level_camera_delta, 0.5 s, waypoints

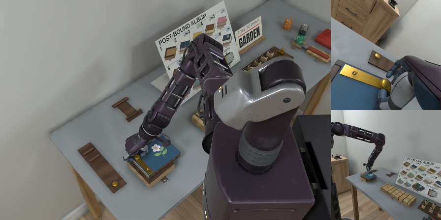R -105 1036 643, 0 100 0, -92 0 -40, 15, tips 13 20 91, 14 59 92, 6 36 60, -8 34 53, -18 32 47. Base. Camera 1895, 0 77 64, 100 0 0

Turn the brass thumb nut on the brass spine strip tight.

R500500499500475500499t500501500i500500500m500500501r499500503l500500501 B500500500
